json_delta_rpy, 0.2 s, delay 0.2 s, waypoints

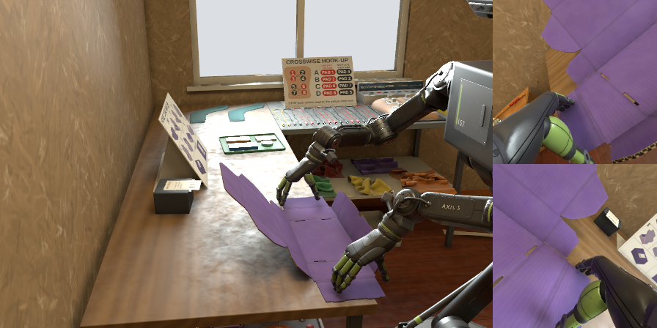R 510 -232 778, -7 -1 -100, 100 3 -7, 96, tips 15 -13 123, 21 107 124, 4 108 125, -13 107 122, -28 104 102. L 454 232 779, -3 0 -100, -100 1 3, 96, tips 15 13 123, 21 -106 124, 4 -109 125, -12 -107 122, -28 -103 103. Base. Camera 802 1171 1447, -8 -93 -36, -100 9 -2

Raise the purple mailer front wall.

{"right": {"position": {"x": -9.5, "y": 0.0, "z": -2.0}, "rotation": {"roll": 0.0, "pitch": 0.6, "yaw": -0.3}, "thumb": {"thumb_x": -0.2, "thumb_y": 0.7, "thumb_z": -0.3}, "index": {"index_x": 0.1, "index_y": -0.5, "index_z": -0.2}, "middle": {"middle_x": 0.0, "middle_y": -4.4, "middle_z": 0.1}, "ring": {"ring_x": 0.0, "ring_y": 0.5, "ring_z": -0.6}, "little": {"little_x": 0.5, "little_y": -0.1, "little_z": 0.2}}, "left": {"position": {"x": -2.5, "y": 0.2, "z": -4.7}, "rotation": {"roll": 0.0, "pitch": 1.2, "yaw": 0.0}, "thumb": {"thumb_x": -0.8, "thumb_y": -1.0, "thumb_z": 0.2}, "index": {"index_x": -0.1, "index_y": -0.2, "index_z": 0.7}, "middle": {"middle_x": 0.6, "middle_y": 0.6, "middle_z": 0.9}, "ring": {"ring_x": 0.1, "ring_y": 0.7, "ring_z": -0.3}, "little": {"little_x": -0.3, "little_y": -1.4, "little_z": -1.1}}, "base": {"forward": 0.1, "left": 0.0, "turn_left": 0.0}}
